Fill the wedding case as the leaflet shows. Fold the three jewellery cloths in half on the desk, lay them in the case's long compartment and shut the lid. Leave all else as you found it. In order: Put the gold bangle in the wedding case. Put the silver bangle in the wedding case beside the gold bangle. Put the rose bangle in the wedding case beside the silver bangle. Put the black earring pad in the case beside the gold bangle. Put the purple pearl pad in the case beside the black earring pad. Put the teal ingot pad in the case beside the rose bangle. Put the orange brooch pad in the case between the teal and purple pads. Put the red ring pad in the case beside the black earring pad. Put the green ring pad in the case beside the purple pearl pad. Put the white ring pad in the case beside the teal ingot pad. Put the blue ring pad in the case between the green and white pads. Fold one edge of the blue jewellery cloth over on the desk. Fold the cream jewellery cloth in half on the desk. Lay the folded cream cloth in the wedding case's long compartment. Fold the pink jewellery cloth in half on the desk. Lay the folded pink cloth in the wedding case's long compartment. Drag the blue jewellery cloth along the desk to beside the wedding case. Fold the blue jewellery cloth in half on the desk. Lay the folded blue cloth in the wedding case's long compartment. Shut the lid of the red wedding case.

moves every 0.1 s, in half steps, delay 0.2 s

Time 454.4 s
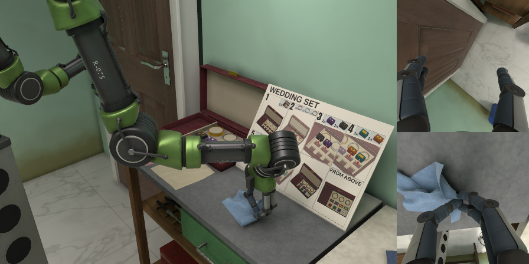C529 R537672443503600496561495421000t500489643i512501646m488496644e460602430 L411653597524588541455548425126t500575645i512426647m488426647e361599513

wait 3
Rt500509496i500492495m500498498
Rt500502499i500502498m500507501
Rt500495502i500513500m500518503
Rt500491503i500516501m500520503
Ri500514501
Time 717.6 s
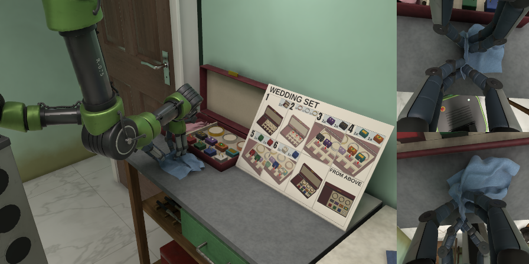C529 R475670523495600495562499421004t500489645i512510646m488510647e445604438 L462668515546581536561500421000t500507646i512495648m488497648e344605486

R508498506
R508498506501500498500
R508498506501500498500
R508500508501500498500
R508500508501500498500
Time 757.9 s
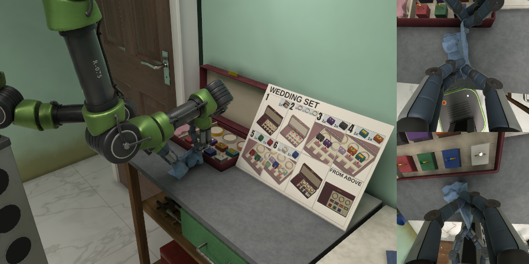C529 R495658513491599509561512422000t500496646i512504647m488504647e446604436 L474660497537582543561513422000t500506646i512495648m488497647e357604486

R478510520489496488500 L490508517489494488500
R478510520487494489500 L490510517487494489500
R480512520487494491500 L492510517489494488500
R482514519489494490500 L494512516489496490500
R484518517490496492500 L496514516490496492500
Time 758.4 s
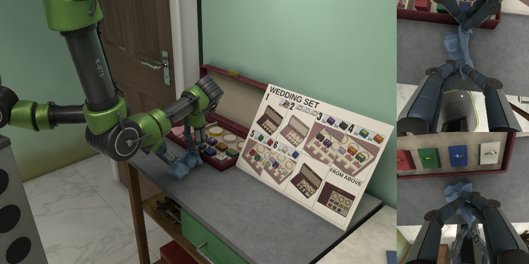C529 R491660517499600500564501423000t500496646i512504647m488504647e447604437 L473662500542583537564502424000t500506646i512495648m488497647e353604487

R483518515490496492500 L496516517492496492500
R483518515490498494500 L496516517492496492500
R483518515492496494500 L496516517492496492500
R485520514492498494500 L498516515492498492500
R485522512492496494500 L500516515494498491500
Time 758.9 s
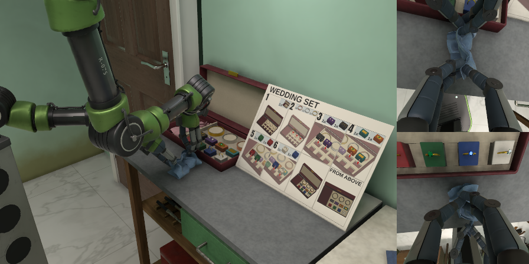C529 R488665521504600492566491426000t500496645i512503647m488504647e448604441 L473666504546583532567492426000t500506646i512495648m488497647e351604487

R486524510493498496500 L499518513494496493500
R488522509493498496500 L501518512495496495500
R491520506493498498500 L500516508495496497500
R493516504 L502514506497498497500
R494510502
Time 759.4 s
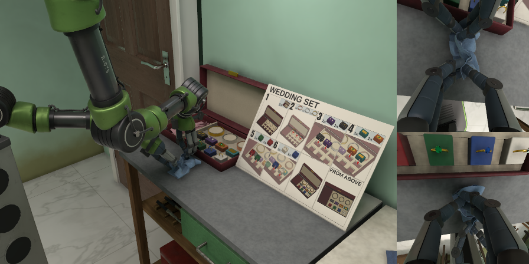C529 R485670523509599486567484428000t500496645i512503647m488504647e448603444 L473670507549582529568485428000t500506646i512495648m488497647e351604487

hold
hold
hold
hold
hold
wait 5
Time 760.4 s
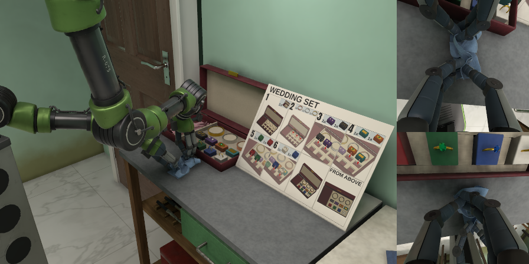C529 R485672524509598484568483429000t500496645i512503647m488504647e449603446 L473671508550582529568483429000t500506646i512495648m488497647e352604488

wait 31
L498500499
R498504499 L498502499
R498506499 L496504499
R498510499 L496506499
R498508501 L494508500
R498508501
L498504501
R499504498
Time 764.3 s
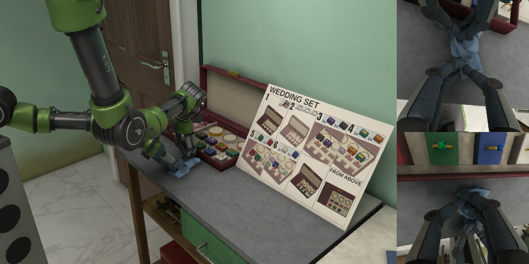C529 R485673524509598484568483429000t500496645i512503647m488504647e449603446 L473672508550582529568483429000t500506646i512495648m488497647e352604488

hold
R499502498 L500500500
R499502498
R499504498 L500502500
hold
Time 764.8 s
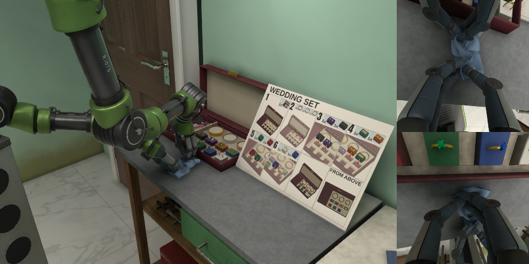C529 R485674524509598484568483429000t500496645i512503647m488504647e449603446 L473673508550582529568483429000t500506646i512495648m488497647e352604488

L500500500
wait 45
R498500499
R498502499 L500500500
L500502500
hold
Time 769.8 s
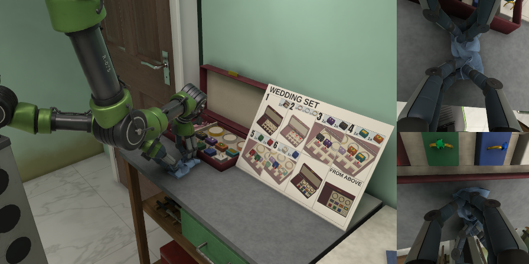C529 R485675524509598484568483429000t500496645i512503647m488504647e449603446 L473673508550582529568483429000t500506646i512495648m488497647e353604488

L500502500
Lt500485492i500514493m500513494
R499502498 L498502499t500486494i500513494m500511495
L495502497t500485492i500514493m500512494
L493502496t500484492i500515493m500514494
L490502494t500483491m500514493
L490504492
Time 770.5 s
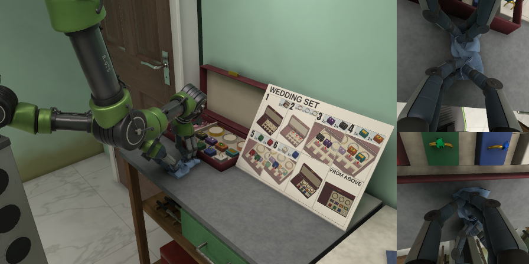C529 R485675524509598484568483429000t500496645i512503647m488504647e449603446 L473674508550581529568483429000t500506646i512495648m488497647e353604488

L487506491
R499500498 L485508491
L485508489
L482510488
L480512489
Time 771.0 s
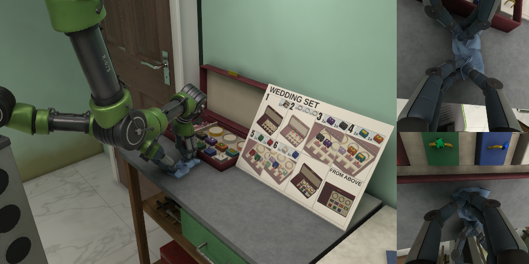C529 R485675524509598484568483429000t500496645i512503647m488504647e449603446 L472674507551581529568483429000t500506646i512495648m488497647e351604487

R499502498 L480512489
L480514489
Ri500487494 L480514489
R499500498 L482516488
L483516490
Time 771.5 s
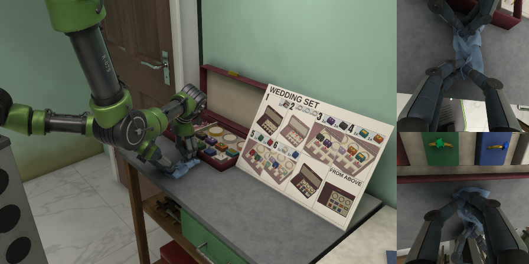C529 R485675524509598484568483429000t500496645i512503647m488504647e449603446 L470674506551581529568483429000t500506646i512495648m488498647e349604487

L483516490
hold
hold
hold
hold
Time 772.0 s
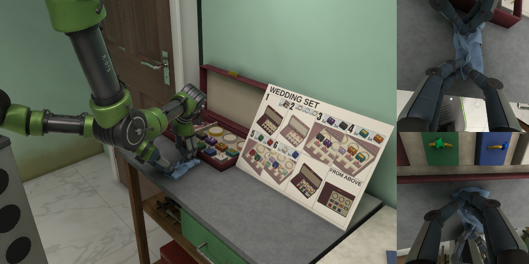C529 R485675523509598484568483429000t500496645i512503647m488504647e449603446 L469674505552580530568483429000t500507646i512495648m488498647e348605487

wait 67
L487514491
L485514491
L483512490
L483512490
L482512488
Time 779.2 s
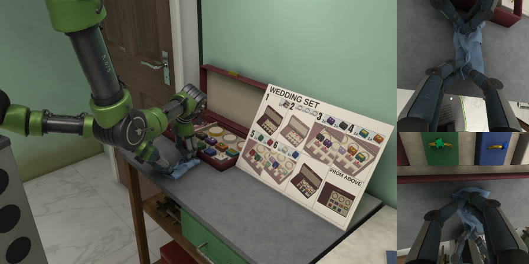C529 R485675523509598484568483429000t500496645i512503647m488504647e449603446 L468674505551581529568483429000t500507646i512495648m488498647e347605487

L481512490
L481512490
L483512490
L483512490
hold
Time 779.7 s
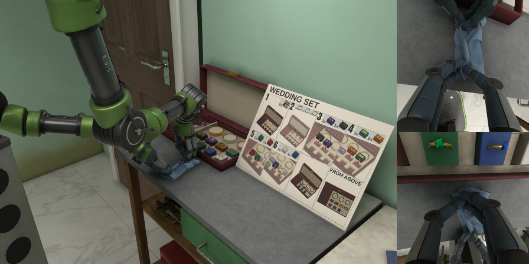C529 R485675523509598484568483429000t500496645i512503647m488504647e449603446 L467674504551581529568483429000t500507646i512495648m488498647e345605486

hold
hold
hold
Rt500516492
hold
hold
hold
hold
hold
hold
hold
hold
hold
hold
hold
hold
hold
hold
R498502501
hold
hold
hold
hold
hold
hold
hold
hold
hold
hold
Rm500485493
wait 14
R498496501t500514492i500488494m500486493 L489506497t500483492m500512494
R497494503t500506496i500495497m500493496 L489500499t500491495i500507495m500504497
R493492506t500492499i500508499m500506498 L488498503t500505498i500494498m500491499
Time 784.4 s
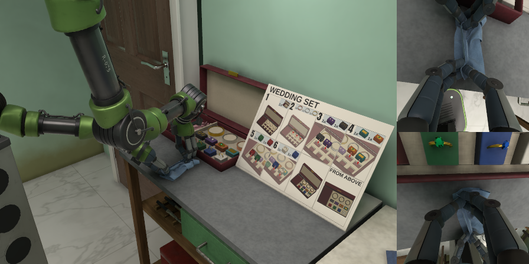C529 R485675523509598484568482429000t500497645i512503647m488505648e449603446 L466674504551581529568483429000t500507646i512495648m488498647e345605486

R492492508t500484500i500516500m500514499 L489498505t500514500i500486499m500483500
R490494509t500482501i500517500m500515499 L489498507t500516500i500485499m500482500
R490498509t500488501m500510500 L489498507t500511501i500489500m500485501
R488500509t500496500i500504500 L488500509t500504500i500495500m500488501
R488500509 L488500509m500491501
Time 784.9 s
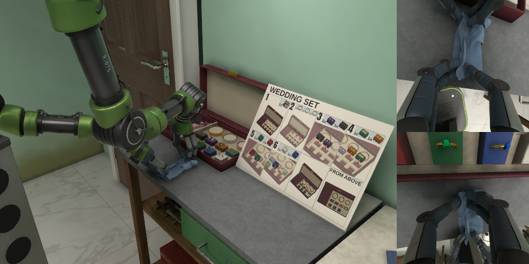C529 R484674525509598484568483429015t500483645i512515646m488516646e449603446 L464674505550581529568483429015t500518645i512484646m488486646e343605486

R488498509 L488500509m500492501
R490496509 L488500509t500498500i500501500m500498501
R489494507 L488496509t500494498i500504499m500504500
R489490507 L489492507t500490497i500508498m500508499
R491484504 L491484504i500506498m500506499
